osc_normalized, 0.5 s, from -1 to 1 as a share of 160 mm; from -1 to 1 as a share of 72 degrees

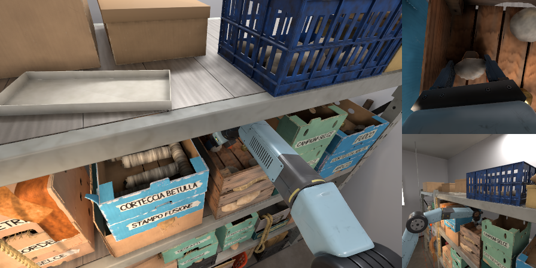R 731 490 1267, 25 47 -84, 88 -48 0, 67. Camera 143 339 1836, 71 25 -66, 37 -93 4

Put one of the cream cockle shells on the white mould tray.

[0.002, 0.003, 0.042, 0.022, -0.010, 0.000, -0.35]
